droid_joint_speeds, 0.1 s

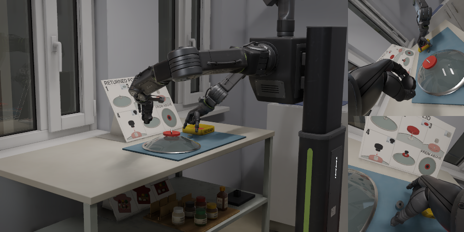R joints 85 29 -119 111 26 -63 133, 509 -39 54, 11 33 -94, 96 -28 1, 54, tips 13 -6 104, 13 83 106, 5 37 62, -9 34 56, -18 33 50. L joints 102 83 -122 108 141 -31 -76, 476 292 156, 24 -24 -94, -46 82 -33, 34, tips 13 -17 104, 18 -63 106, 3 -64 105, -10 -58 103, -23 -59 92. Torso joints 675. Base. Camera -732 1701 494, 60 -78 -18, -79 -61 0

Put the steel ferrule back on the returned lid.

[-0.05, 0.00, -0.01, -0.02, -0.06, 0.01, 0.02, 0.51, 0.000, 0.031, 0.001, 0.000, -0.035, 0.001, 0.000, 0.000, 0.000, 0.000, 0.000, 0.000, 0.000, 0.000, 0.000, 0.00, 0.00, 0.00, 0.00, 0.00, 0.00, 0.00, 0.76, 0.000, 0.000, 0.000, 0.000, 0.000, 0.000, 0.000, 0.000, 0.000, 0.000, 0.000, 0.000, 0.000, 0.000, 0.000, 0.000, 0.000, 0.000, 0.00]
